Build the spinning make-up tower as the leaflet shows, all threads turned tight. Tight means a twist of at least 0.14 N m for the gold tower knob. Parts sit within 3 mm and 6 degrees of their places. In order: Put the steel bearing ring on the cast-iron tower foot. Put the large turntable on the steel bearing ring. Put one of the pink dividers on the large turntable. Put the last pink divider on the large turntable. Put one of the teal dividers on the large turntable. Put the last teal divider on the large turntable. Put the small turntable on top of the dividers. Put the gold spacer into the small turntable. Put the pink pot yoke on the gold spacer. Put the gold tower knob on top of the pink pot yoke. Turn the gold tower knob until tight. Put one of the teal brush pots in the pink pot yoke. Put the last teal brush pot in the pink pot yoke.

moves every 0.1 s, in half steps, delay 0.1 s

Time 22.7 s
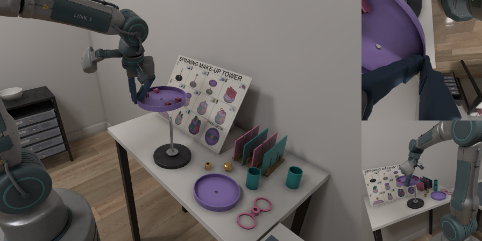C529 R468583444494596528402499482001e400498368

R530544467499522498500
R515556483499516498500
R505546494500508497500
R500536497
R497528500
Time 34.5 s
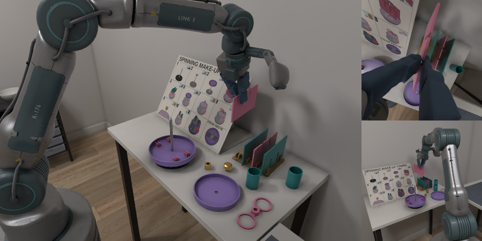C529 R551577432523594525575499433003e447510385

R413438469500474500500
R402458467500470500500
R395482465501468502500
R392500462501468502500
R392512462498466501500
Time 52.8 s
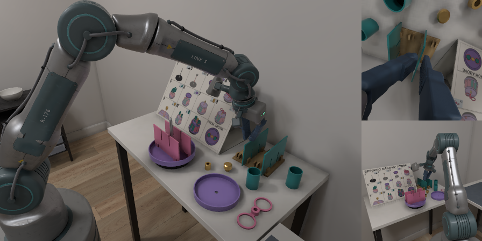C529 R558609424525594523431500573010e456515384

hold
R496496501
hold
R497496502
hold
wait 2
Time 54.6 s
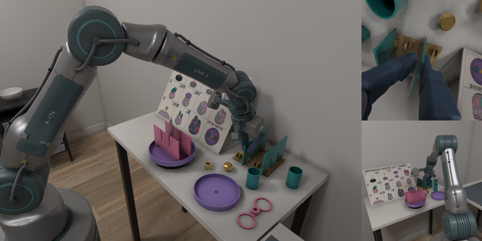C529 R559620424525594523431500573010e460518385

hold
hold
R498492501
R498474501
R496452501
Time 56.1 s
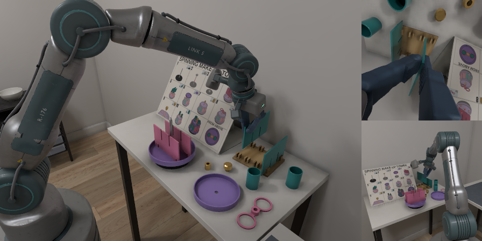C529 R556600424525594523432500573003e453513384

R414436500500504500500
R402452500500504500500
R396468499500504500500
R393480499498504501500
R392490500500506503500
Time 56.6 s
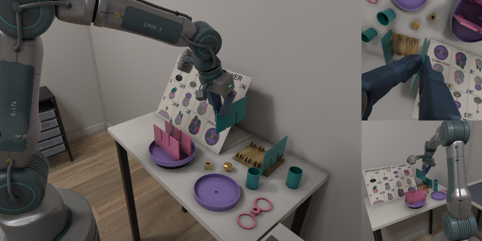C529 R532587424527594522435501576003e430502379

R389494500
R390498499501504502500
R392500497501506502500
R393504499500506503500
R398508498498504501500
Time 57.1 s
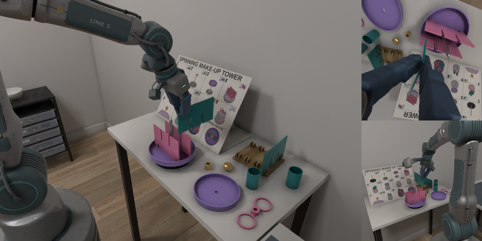C529 R502587424528594521439500579003e405498371

R419516500
R446520499501502502500
R474514500
hold
hold
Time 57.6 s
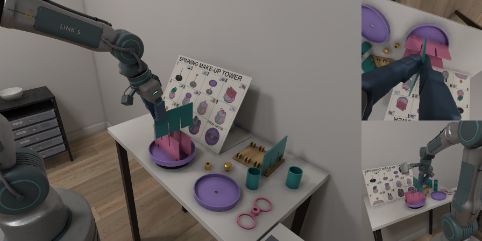C529 R487591424528594520441500581003e393498364

hold
hold
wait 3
R499508498500502500500
R499522498500504500500
R500530500
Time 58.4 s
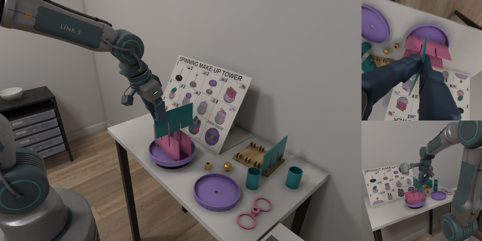C529 R487592424528594520441500581003e394498364

R500532500
R497538500
R497542500
R499536498
R499524498
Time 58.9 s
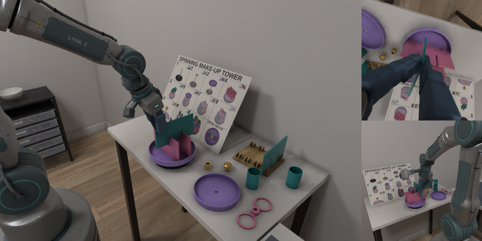C529 R487602424528594520442500582003e398498366

R498510497
hold
hold
hold
R500520500
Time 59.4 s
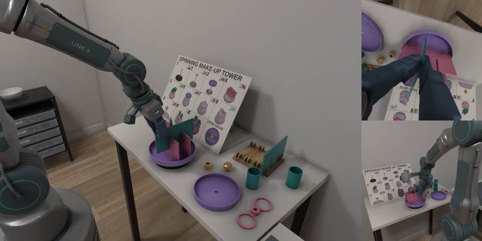C529 R487606424528594520442500581003e399498367

R500540500499498498500
R500542500
R499528498502498499500
R498514497
hold
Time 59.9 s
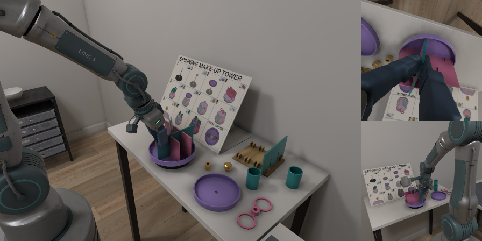C529 R487614425528594520441500581003e404498370

hold
R500498500
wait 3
R500500500
hold
hold
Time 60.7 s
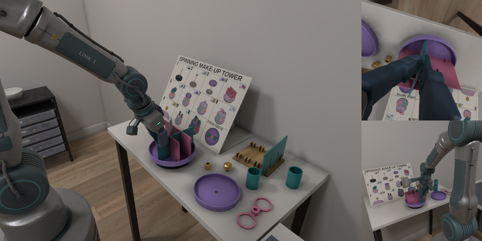C529 R488615424528594520441500581003e404498371

R500500500500500500510
R500500500500500500504
hold
R496498501
hold
R496498501
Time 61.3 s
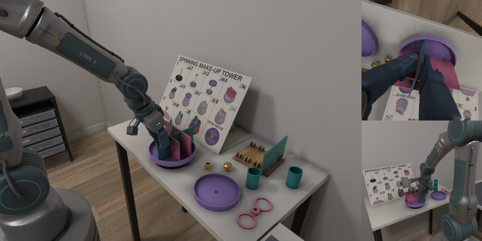C529 R487615425528594520441500581010e404498371

hold
hold
hold
R499466498
R500434500
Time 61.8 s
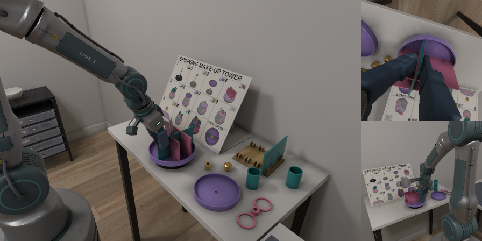C529 R487614425528594520441500581010e404498371

R504412499
R519404498
R550422497500498500500
R579452495
R598492493498498501500
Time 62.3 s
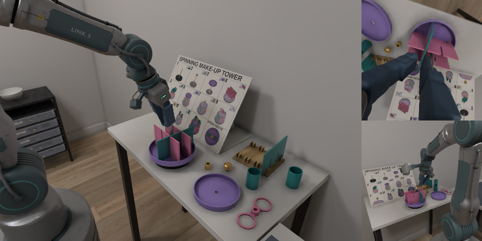C529 R495593424528594521440500580010e398498367

R602520492500496500500
R602536492
R599538491500498497500
R600536489
R601532487500496497500
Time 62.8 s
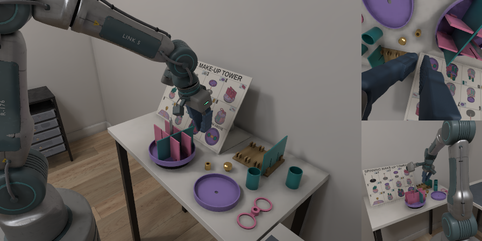C529 R523599422526594521438500578010e421500377

R603526486
R603518483499496498500
R604508481499494498500
R604502478500494497500
R603500476500494497500
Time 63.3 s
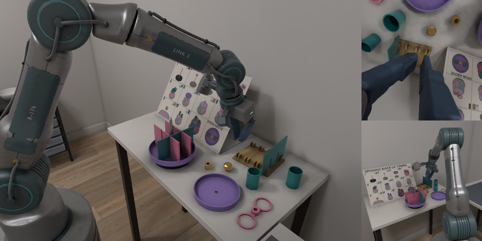C529 R552605417525594522434500575010e446509381

R598504477502494499500
R575514483
R547522489500498497500
R519512498
R503502500
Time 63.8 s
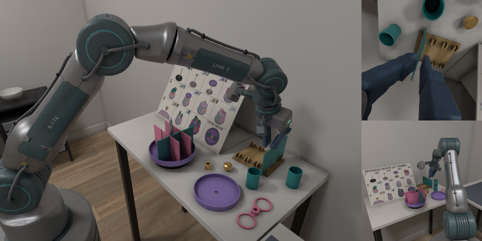C529 R572609413524594524431499572010e465521381

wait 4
R496496501
hold
R496496501
hold
hold
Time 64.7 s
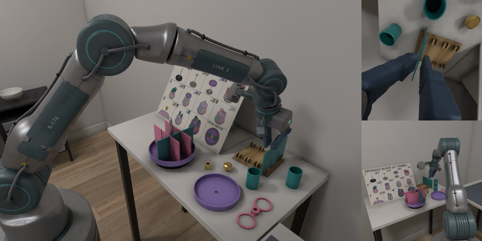C529 R572609413525594524431500573010e465521381

R497518502
R497538502497500500500
R498540501
R499530498500500500500
R499524496
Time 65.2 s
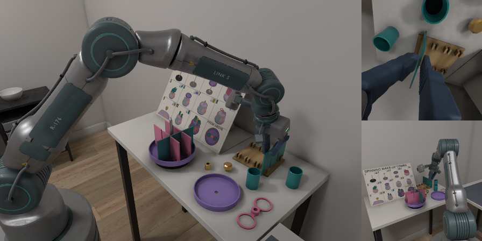C529 R572616413525594523431501573010e467523381

R500518497
R499508498
hold
hold
R498496501500500500490
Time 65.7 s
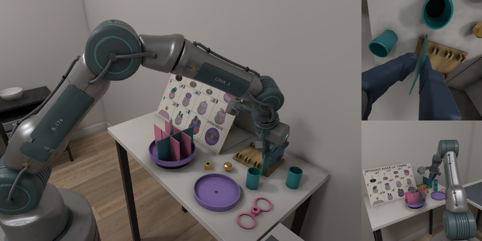C529 R572620412525594523431500573010e469524381

hold
hold
R497498500
R497494500
R497474500
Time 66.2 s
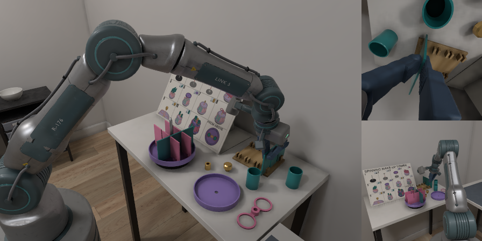C529 R572620412525594523431500573003e469524381

R497452500
R496444501
R497450502
R498470501
R497488500
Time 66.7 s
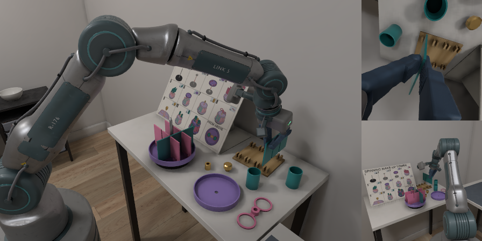C529 R572609412525594523431500573003e466522381

hold
hold
R478478507
R453462514500502500500
R426452519499504498500
R410456524500504500500
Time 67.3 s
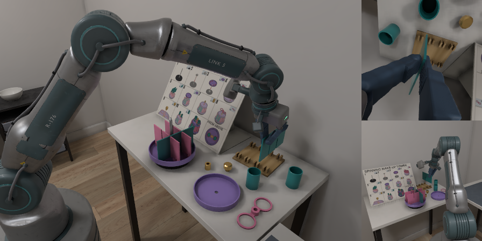C529 R568605414525594523432500573003e461518381

R402458527501504502500
R402462527501504502500
R402462527
R401460526498502501500
R403458525500502503500
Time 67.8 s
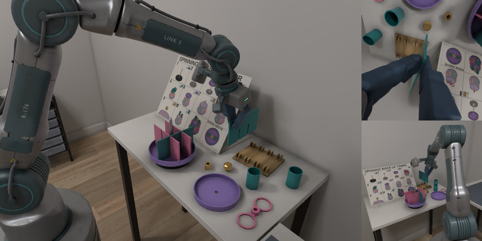C529 R540593422527594522435501576003e433503380

R404456523
R404454523
R404450523
R406448519501498502500
R406448519501496502500
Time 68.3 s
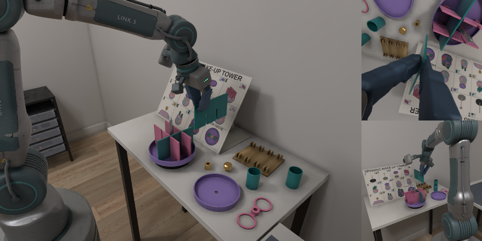C529 R517583428526594522436500577003e415499375

R406448519
R406454519501496502500
R406482519501498502500
R411516518500502503500
R434554513500508503500
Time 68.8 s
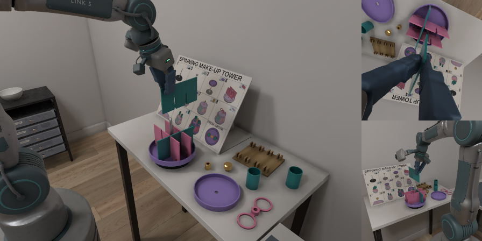C529 R492572433526594523434500575003e397498366

R459580506501510502500
R481576502501508502500
R492554499500506500500
R496528498500504500500
hold
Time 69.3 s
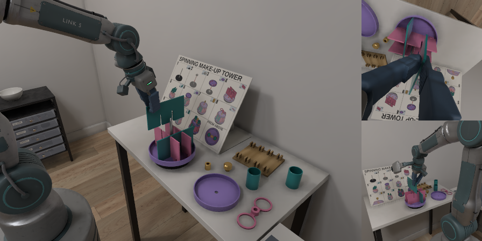C529 R482589435527594521440500580003e396498364

hold
hold
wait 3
R500498497
hold
hold
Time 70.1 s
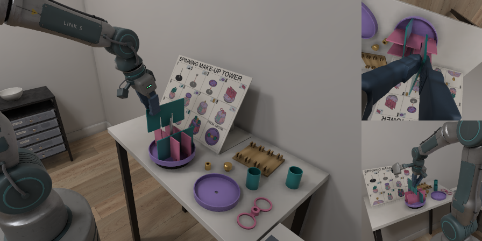C529 R482591435527594520440499580003e396498364

hold
R502508499
R502522499
R502530499
R499532498
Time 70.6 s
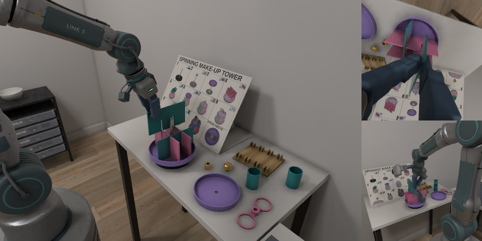C529 R482594435527594520440499580003e397498365

R499538498
R499542498
R499536498
R499524498
R499510498
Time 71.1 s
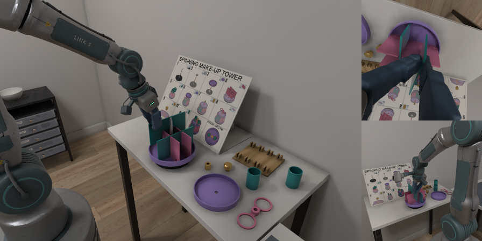C529 R482605435527594521440499580003e401498368

hold
hold
R497518500
R497540500
R497542500
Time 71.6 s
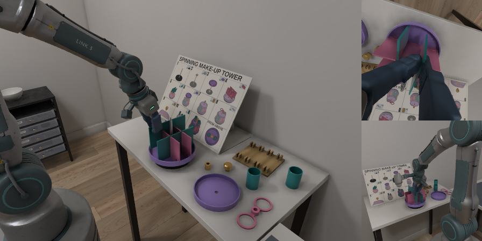C529 R482609435527594521440499580003e402498369

R497530500
R499514498
R499502498
hold
hold
R499498498500500500510
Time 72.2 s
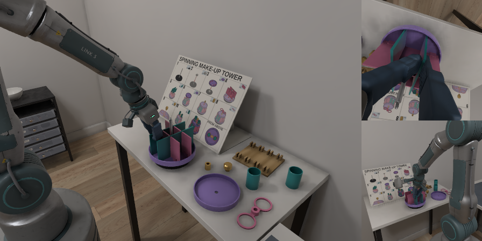C529 R482614435527594521440499580003e405498372

R499498498500500500504
R497498500
R497498502
hold
hold
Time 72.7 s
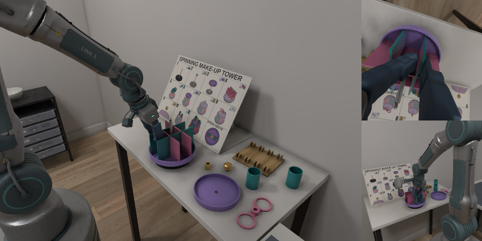C529 R482615436527594521440499580010e405498372

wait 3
R497472500
R499444498500502500500
R500430497501510502500
R506432495504520505504
R520442487506526505500
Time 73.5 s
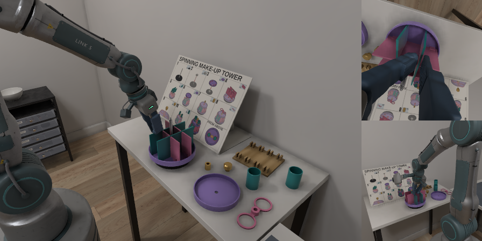C529 R482605435527594520443499582010e401498369

R537456476508530507500
R559478465508526507500
R575500457508522507500
R583518454508516507500
R582528452508510504500
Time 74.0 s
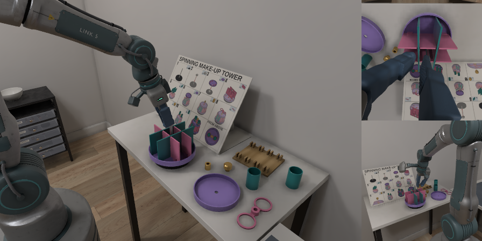C529 R495596428526594521465489593014e403498370

R579536452507506502500
R576542454504504502500
R574550458504506502500
R571554461507510502500
R560562464507514502500
